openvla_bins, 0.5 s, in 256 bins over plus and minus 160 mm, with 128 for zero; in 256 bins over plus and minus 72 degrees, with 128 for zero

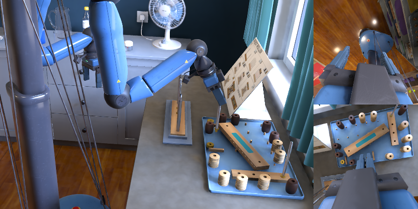R 245 -15 1371, 46 80 38, -6 46 -88, 9. L -305 -111 1725, -4 88 47, 68 37 -64, 94. Base. Camera 832, 4 -88 -47

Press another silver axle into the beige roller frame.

65 92 190 128 128 128 0 128 128 128 128 128 128 255 128 128 128
